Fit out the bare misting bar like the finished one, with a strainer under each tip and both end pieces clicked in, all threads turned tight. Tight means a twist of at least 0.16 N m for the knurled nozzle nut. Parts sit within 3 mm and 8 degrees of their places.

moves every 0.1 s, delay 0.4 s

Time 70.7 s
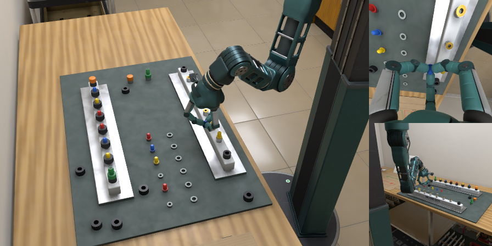C541 R521707483500600499600500492008t500487636i510506636m489506636e577686518

hold
hold
R500500500
R500503501
R499510500500501499500
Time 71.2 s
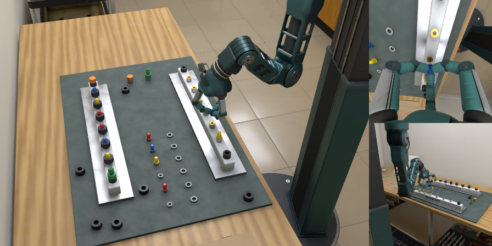C541 R526707494500600500600500491008t500487636i510506636m489506636e585689526

R499515500
R500516500
R500514500
R500511500
R500507500
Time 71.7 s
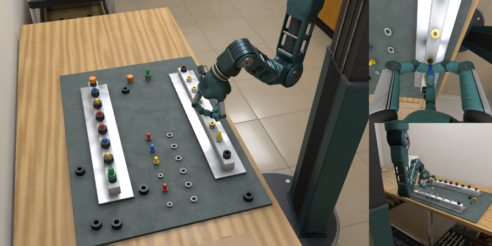C541 R526710494501600500600499491008t500487636i510506636m489506636e586689527

R500503500
hold
hold
hold
R500500500500501500500t500501499i498499499m501499499
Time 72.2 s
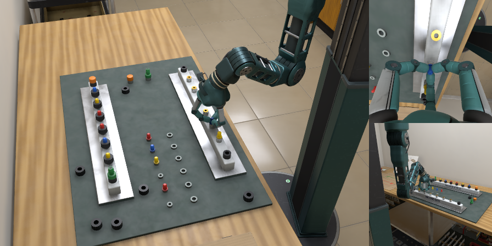C541 R526716494501600500600499491008t500487636i510506636m489506636e588689529

R500500500500502500500t500501500i499500500m501500500
Rt500499500i501500500m499500500
R500499500t500498500i501501500m499501500
R500492499500499500500t500497500i502501500m498501500
R498484498500498500500t500497500i503501500m497501500
R493481490t500495500i506504500m495503500
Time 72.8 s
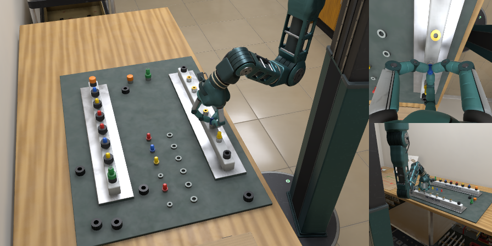C541 R526716494500600500599500489009t500487636i510506637m489506636e588689529

R487482480500501500500
R479488467500503500500t500497500
R473495458500505500500
R470502454500506500500
R469505453500507500500m499501500
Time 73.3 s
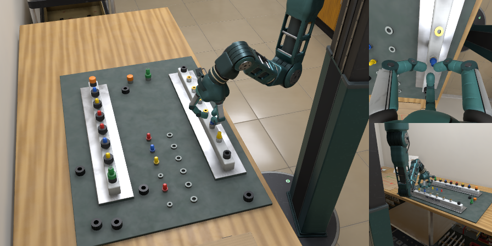C541 R525710492500600500600500490017t500482636i514508637m486508636e585688526

R470508454500507501500
R471510455499507501500
R470513455499507501500
R471514455499507501500
R473516458499505501500
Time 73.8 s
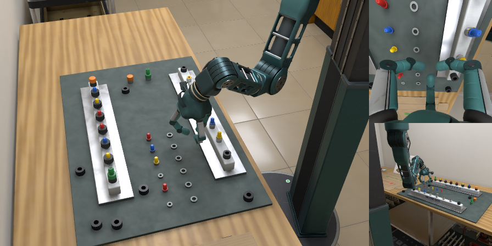C541 R509709468501600501598499480024t500479636i518510637m482510636e569682508

R475516462499503501500
R481514471499502500500
R488510481
R494506491
hold
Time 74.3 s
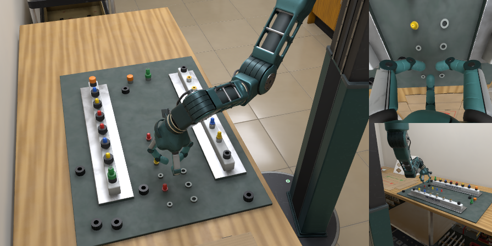C541 R494716445500600500595500469025t500479636i518510637m482510636e555668490

hold
hold
R499507500
R499514500
R500518500
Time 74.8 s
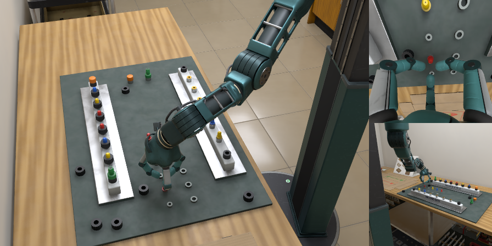C541 R490719438501600500595499468025t500479636i518510637m482510636e549658482

R500519500500500501500
R501516500
R501511500
R500505500
hold
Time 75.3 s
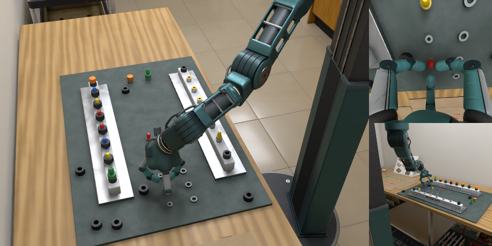C541 R489725438500600500595500468025t500479636i518510637m482510636e549657482

hold
Rt500503500i497498500m502499500
Rt500505500i495497500m504498500
Rt500505500
Rt500504500i495497499m504498500
Rt500504500i495497499m504498500
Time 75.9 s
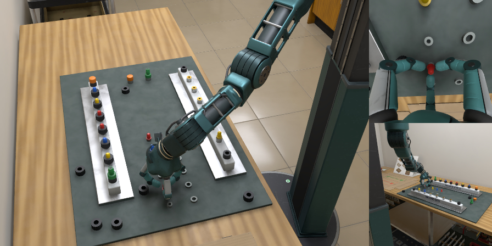C541 R490729438500600500595500468025t500479636i518510637m482510636e549656481

Rt500504500i496497500m504498500
Rt500504500i496498500m504498500
Rt500500499i499499499m501499499
Rt500502498i496498497m503498497
R500501500t500503497i495497495m505497496
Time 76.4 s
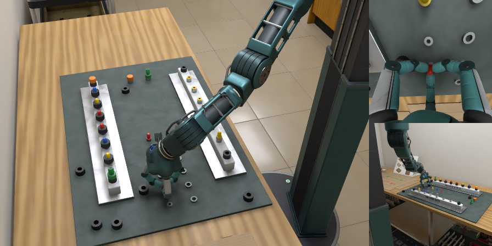C541 R490729438500600500595500468010t500487636i511506636m487507636e549657481

R500499500
R500491500
R500482502m504498497
R504474510
R508470520500501500500t500501499i497498498m502499498
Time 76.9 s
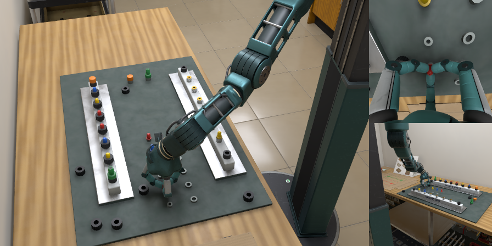C541 R490730438500600500595500468008t500488636i510506636m488507636e549657481

R514472531500502499500
R518476541501502499500t500502499m503498499
R522482548501502499500i496498497m504498498
R523486550501503500500t500503498
R523489551501503500500
